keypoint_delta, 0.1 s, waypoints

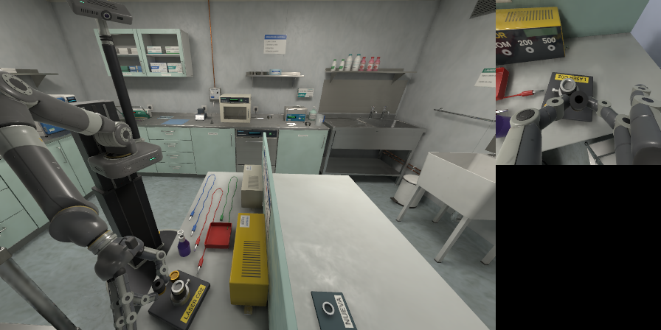R -253 535 286, 69 69 -20, -28 0 -96, 24, tips 0 -25 176, 30 103 173, 0 22 178, -30 106 171. Base. Camera 1506, 0 46 89, 100 -1 0

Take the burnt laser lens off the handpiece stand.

R487538487496501494506502521t500509497i500505496m500487496r500502499
